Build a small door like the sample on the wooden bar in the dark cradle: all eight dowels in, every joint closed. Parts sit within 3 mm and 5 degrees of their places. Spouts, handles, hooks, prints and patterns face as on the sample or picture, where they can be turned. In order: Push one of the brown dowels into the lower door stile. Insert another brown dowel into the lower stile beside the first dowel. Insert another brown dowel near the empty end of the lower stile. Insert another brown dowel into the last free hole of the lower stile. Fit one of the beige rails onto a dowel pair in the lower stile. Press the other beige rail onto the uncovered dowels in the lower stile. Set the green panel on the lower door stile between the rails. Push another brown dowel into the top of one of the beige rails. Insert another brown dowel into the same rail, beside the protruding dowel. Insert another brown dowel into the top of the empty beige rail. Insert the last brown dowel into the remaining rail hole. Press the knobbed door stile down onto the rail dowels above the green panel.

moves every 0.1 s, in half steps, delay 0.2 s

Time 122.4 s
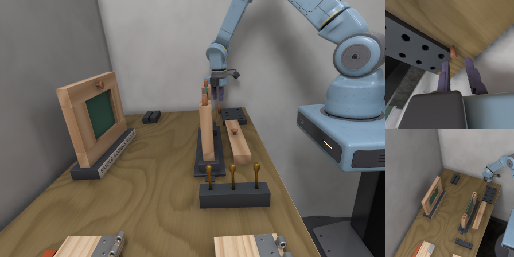C521 R526567497500600501433499574026e569450473

R498532503
R498520503
hold
R498502499
R500500500500500500474
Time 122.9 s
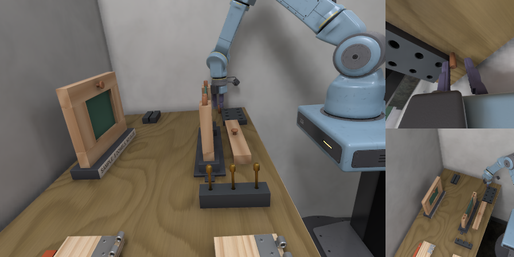C521 R526575498500600501433499574026e565455476

R500500500
hold
hold
hold
hold
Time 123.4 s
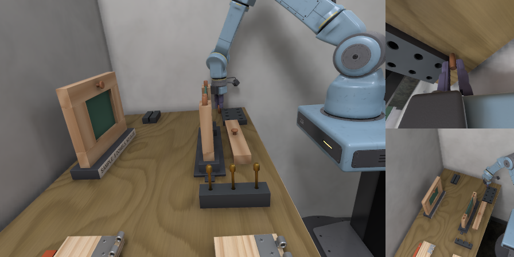C521 R526575498500600501433499574012e565455476

hold
hold
R500490500
R499478497
R499456495500504500500
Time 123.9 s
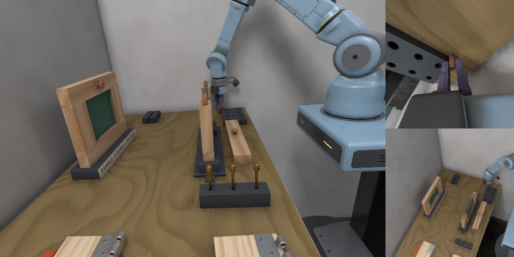C521 R526575498500600501433499574011e565455476

R496436486500508500500
R490424469498516499500
R485422454498524499500
R482428443500530500500
R480432438500534500500
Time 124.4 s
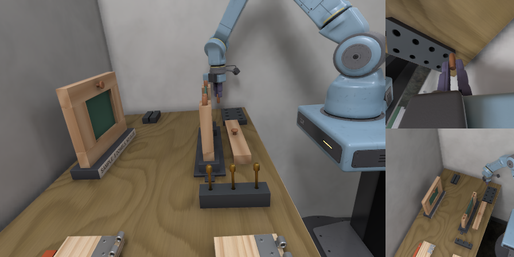C521 R525562495500600501439499579011e570447469

R479440435500534500500
R476444433498534499500
R477446432498534499500
R476450429500534500500
R476452429500532500500
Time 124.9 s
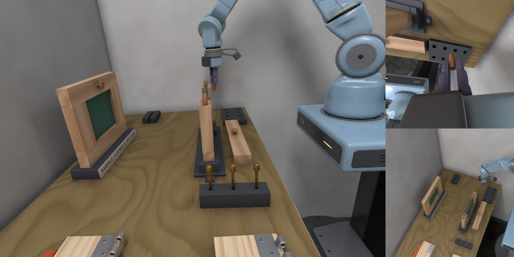C521 R519542475499600500469500595011e573436452

R475450426500534500500
R475454423500532500500
R474458421500528500500
R476472429498520499500
R482490446498512499500
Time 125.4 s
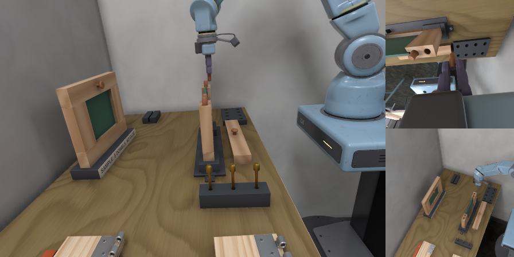C521 R513530457499600500496500600011e577431438

R488504468
R495510485
R499510497
hold
hold
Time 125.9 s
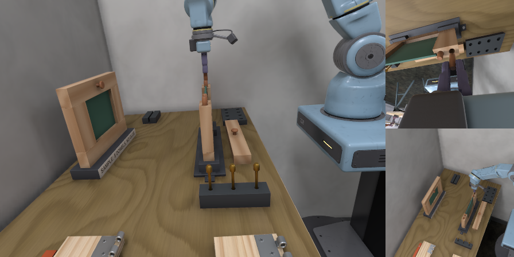C521 R509528445499600500507500600011e576431433

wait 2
R500508500502500501500
R500516500
R498520499
R500520500
R500520500501500498500
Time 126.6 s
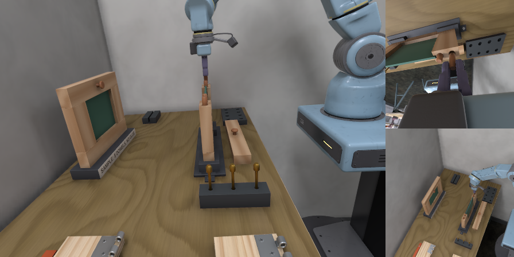C521 R509530445499600500507500600011e575431433

R500522500
R500526500
R502530501
R502530501
R500528500
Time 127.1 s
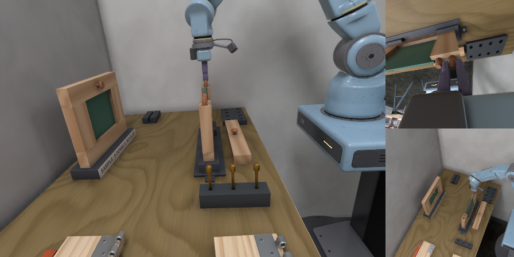C521 R509534445499600501507499600011e572432433

R500522500
hold
hold
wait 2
R500510500498500499507
R500502500498500499510
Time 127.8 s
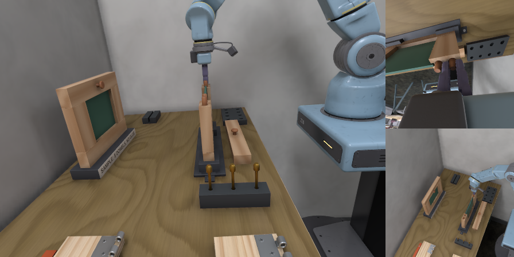C521 R509536445499600501507499600011e571433433

hold
R502498501
hold
hold
hold
R510498499
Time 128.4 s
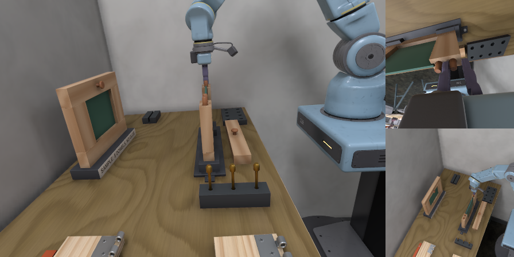C521 R509536445500600501507500600021e571433434

R519496495500500500540
R525490493500500500540
R525486489502498501540
R531492478505490499500
R535500467510478499500
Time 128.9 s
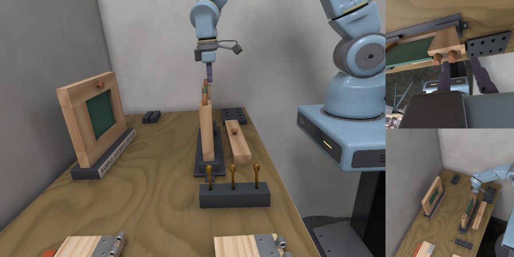C521 R513535444499600501507499600043e574431433

R536510461516462496500
R538516462523448492500
R537518463525442489500
R535518467525442489500
R533522470525442484500
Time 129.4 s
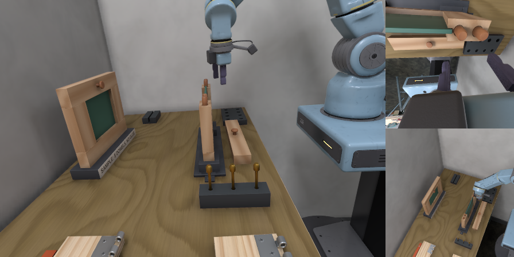C521 R522536435500599513480487597065e580428426

R531526469525442480500
R529532473525442477500
R527534476525444477500
R524540479524446474500
R519544483524448470500
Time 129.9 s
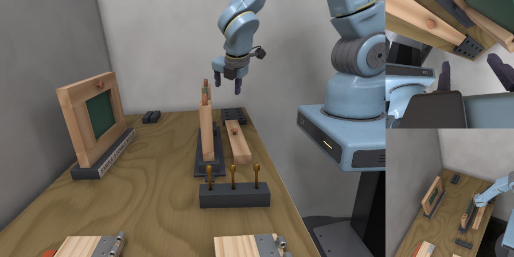C521 R531544426502592539426475562065e577429417

R516546488523450467500
R512550491523454467500
R508556493520460470500
R505554496513472477500
R503540499507484488500
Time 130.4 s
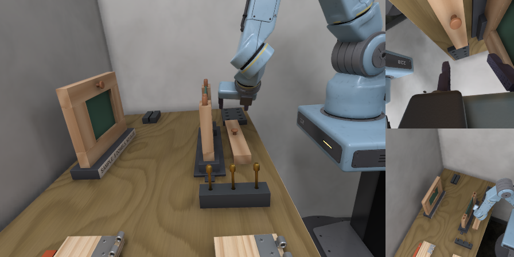C521 R536556423503580560402492516065e563438405

R500522500503494495500
R500510500501498498500
hold
hold
hold
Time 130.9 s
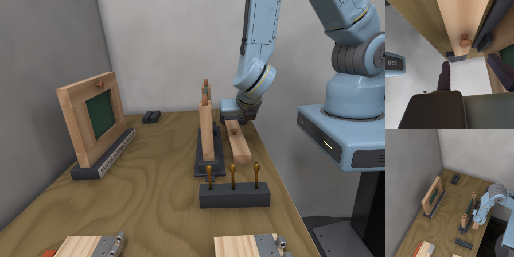C521 R536564422504576565400500505065e555447399

hold
R501512498
R501528498
R497546498
R494554499
R493544501
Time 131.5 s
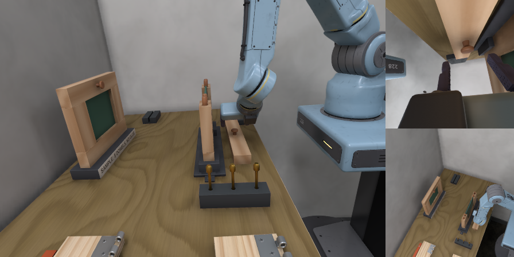C521 R536568422503576565400500505065e553449398

R493526501
R497510501
hold
hold
R499498502500500500460
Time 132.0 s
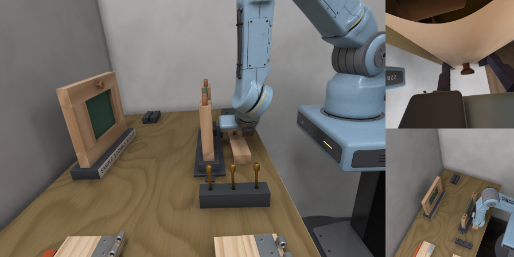C521 R535576422504576565400500505065e546457395

R497500501500500500460
R500500500500500500460
R501500498500500500460
R500500500500500500460
R500500500500500500490e498500508
R500500500500500500490
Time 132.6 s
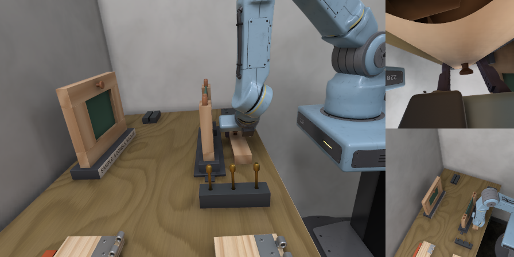C521 R535576422503576565400500505046e546457395

R500500500500500500490
hold
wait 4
R500490500
R500478500
R500456500500502504500
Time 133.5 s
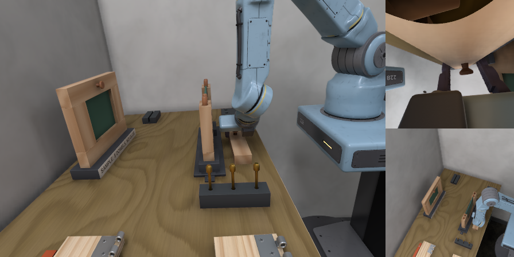C521 R535576422503576565400500505046e545457396

R498438499503502511500
R496422500508502523500
R493416501510502535500
R490418501511504545500
R490424501511504550500
